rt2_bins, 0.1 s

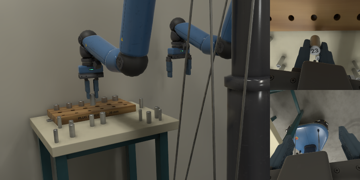R 526 -182 140, 0 0 -100, 0 -100 0, 94. L 485 267 103, 0 1 -100, -18 -98 -1, 22. Base. Camera -715 649 358, 89 -42 -19, -44 -90 -5

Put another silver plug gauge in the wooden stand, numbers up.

0 128 128 128 128 128 128 0 138 112 128 127 128 122 255 128 128 128
